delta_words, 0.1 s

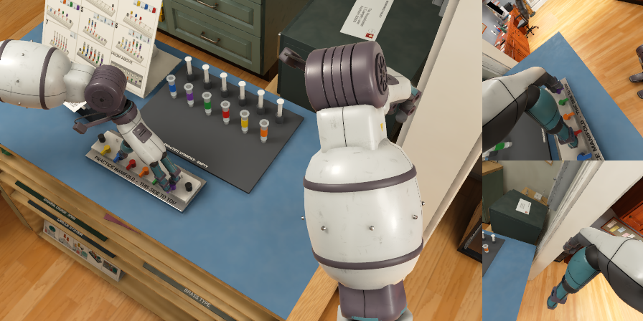R 197 694 541, 1 100 0, 76 -1 65, 119, tips 21 -14 152, 30 130 154, 6 130 155. L -257 1113 755, -13 98 11, -84 -17 51, 119, tips 21 13 152, 34 -130 154, 9 -129 154. Base. Camera 1189, -1 82 57, 100 2 0

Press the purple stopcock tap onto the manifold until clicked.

R right 4 down 4 away 4 tipaway 0t500500500 L left 1 down 4 away 2 tipaway 2 tipleft 6t500500501i500500500m495479498 B500500500
